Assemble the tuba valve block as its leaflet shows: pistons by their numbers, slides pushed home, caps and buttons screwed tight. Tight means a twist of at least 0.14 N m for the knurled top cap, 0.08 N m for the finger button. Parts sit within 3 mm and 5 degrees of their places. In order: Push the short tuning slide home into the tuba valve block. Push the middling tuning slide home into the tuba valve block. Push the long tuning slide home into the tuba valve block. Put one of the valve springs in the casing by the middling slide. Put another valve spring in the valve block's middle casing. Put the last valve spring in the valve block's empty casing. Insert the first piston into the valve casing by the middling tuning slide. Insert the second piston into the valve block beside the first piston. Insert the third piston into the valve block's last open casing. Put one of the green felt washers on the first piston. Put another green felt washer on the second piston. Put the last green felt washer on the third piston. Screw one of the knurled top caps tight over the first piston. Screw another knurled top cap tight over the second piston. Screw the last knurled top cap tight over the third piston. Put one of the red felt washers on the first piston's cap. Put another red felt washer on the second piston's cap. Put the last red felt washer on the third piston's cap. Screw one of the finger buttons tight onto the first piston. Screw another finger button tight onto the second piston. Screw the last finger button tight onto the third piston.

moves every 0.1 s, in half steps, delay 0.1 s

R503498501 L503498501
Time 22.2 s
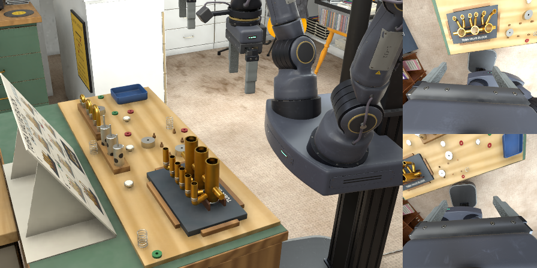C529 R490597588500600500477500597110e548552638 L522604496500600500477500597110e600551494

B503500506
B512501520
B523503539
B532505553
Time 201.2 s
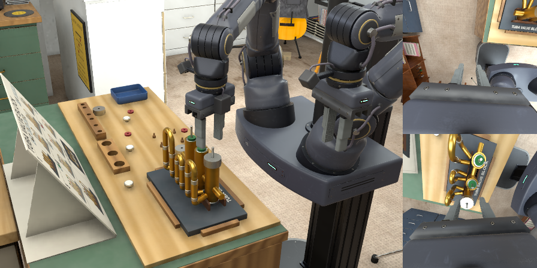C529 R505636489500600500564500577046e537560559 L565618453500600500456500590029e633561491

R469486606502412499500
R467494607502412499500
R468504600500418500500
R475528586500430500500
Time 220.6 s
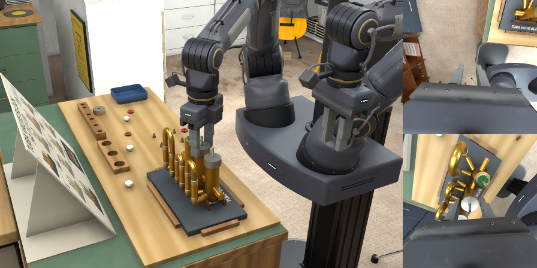C529 R501647494500600500545500589046e537561558 L565618453500600500456500590029e633560491

R501500502500390500500
R501498502500392500500
R501498502500392500500
R501498502500390500500
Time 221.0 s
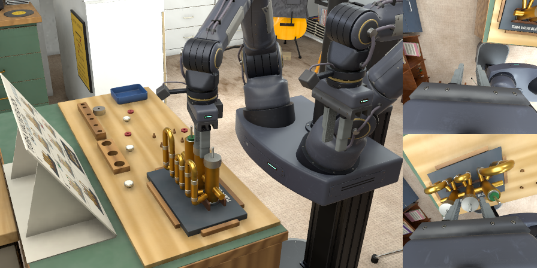C529 R501647494500600500467500595046e530560562 L565618453500600500456500590029e633561491

R502498504500390500500
R502498504500388500500
R502498504500390500500e474504510
R501500502500390500500
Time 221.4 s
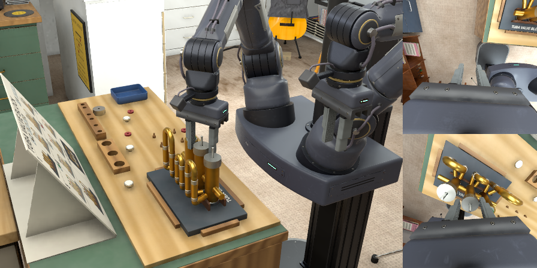C529 R501647494500600500409500542046e523560564 L565618453500600500456500590029e633561491

R501500502500388500500
R499498503500390500500
R500498504500388500500
R502498504500390500500
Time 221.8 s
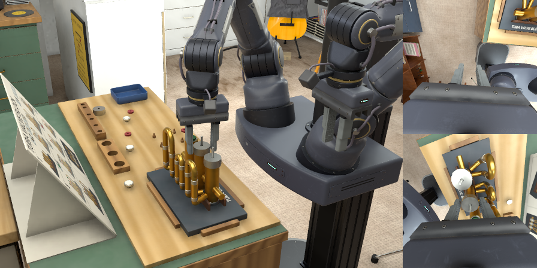C529 R501647494500600500407500464046e517562566 L565618453500600500456500590029e633561491

R502500504500392500500
R501500502500390500500
R501500502500388500500
R501498502500390500500
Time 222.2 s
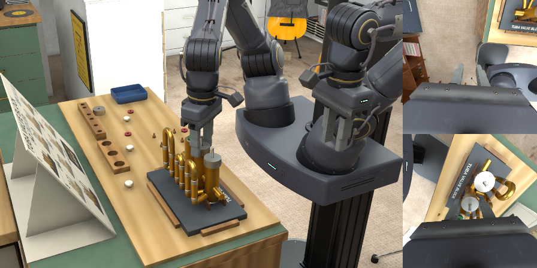C529 R501647494500600500461500408046e510564568 L565618453500600500456500590029e633561491

R502498504500394500500
R502498504499406498500e482510504
R501498502499420498500
R501498502500444500500
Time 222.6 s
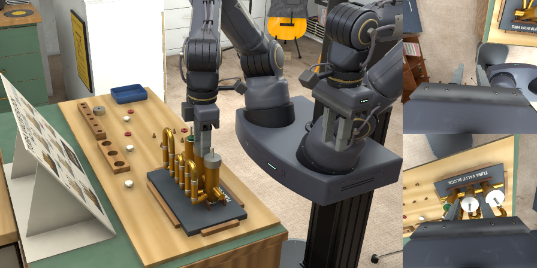C529 R501647494500600500535500406046e505567570 L565618453500600500456500590029e633561491

R501500502500466500485
R502500504500484500500
hold
hold
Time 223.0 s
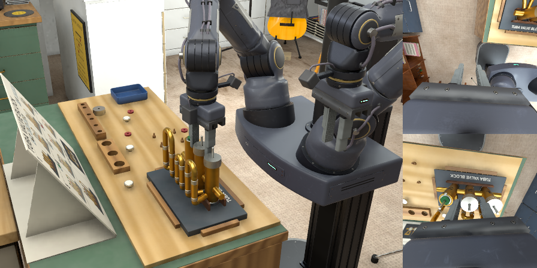C529 R501647494500600500561500421046e503568570 L565618453500600500456500590029e633561491

R501498502
hold
R501498502498506501500
R501498502498538501500
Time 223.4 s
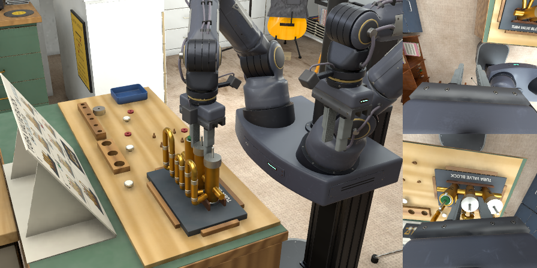C529 R501647494500600500561500421038e503568570 L565618453500600500456500590029e633561491

R501498502500576500500
R501500502500600500500
R501500502500610500500
R501500502500610500500
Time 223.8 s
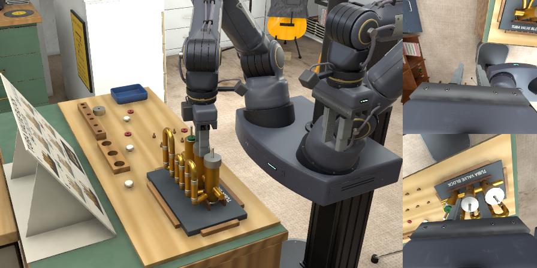C529 R501647494500600500510500401038e506566569 L565618453500600500456500590029e633561491

R501500502500612500500
R501500502500612500500
R501500502500612500500
R501500502501612502500
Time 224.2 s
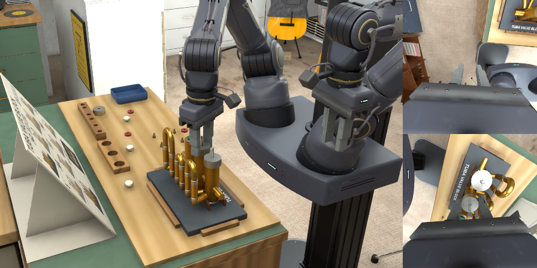C529 R501647494500600500434500425038e512563568 L565618453500600500456500590029e633561491

R502500504501610502500
R502500504500612500500
R502500504500614500500
R502500504500614500500
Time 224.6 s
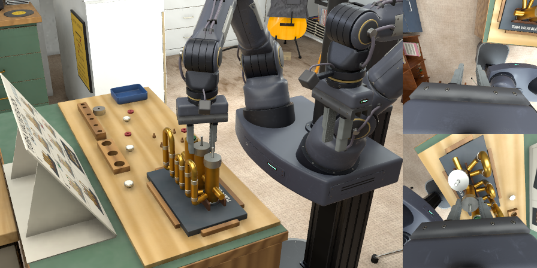C529 R501647494500600500400500495038e518561566 L565618452500600500456500590029e633561491

R502500504500614500500
R502500504500612500500e539494485
R502500504500612500500
R502500504500610500500
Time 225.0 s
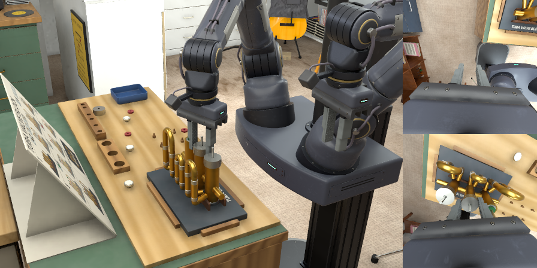C529 R501647494500600500428500569038e525560563 L565618453500600500456500590029e633561491

R502500504500614500500
R502500504500610500500
R502500504500614500500
R501500502500610500500
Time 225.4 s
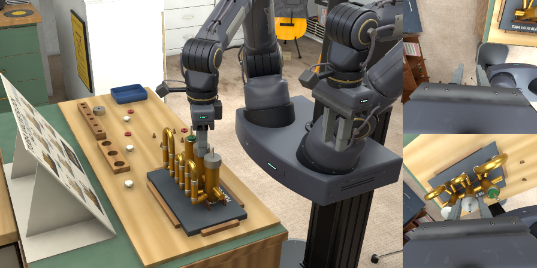C529 R501647494500600500501500600038e532560560 L565618453500600500456500590029e633560491

R501500502500612500500
R501500502500604500500
R501500502500592500500
R501500502500556500500
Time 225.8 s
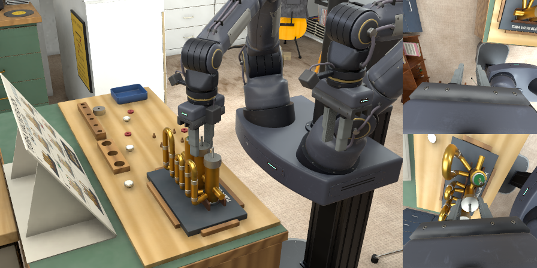C529 R501647494500600500571500571038e539561557 L565618453500600500456500590029e633560491

R501500502500524500500
hold
hold
R501500502500498500510
R501500502500498500508
